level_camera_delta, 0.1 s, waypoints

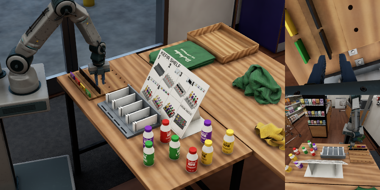R -239 1368 2061, 0 100 1, 96 0 29, 24. Base. Camera 1438, 0 58 82, 100 0 0

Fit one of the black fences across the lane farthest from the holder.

R488506509500474500500
